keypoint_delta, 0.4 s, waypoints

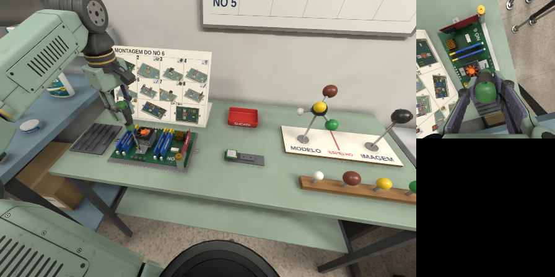R -249 326 426, 0 100 0, -48 0 -88, 32. Base. Head 9 46. Camera 529, 0 72 70, 100 0 0

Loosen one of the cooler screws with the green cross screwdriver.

R500508500505500486497500514 B500500500
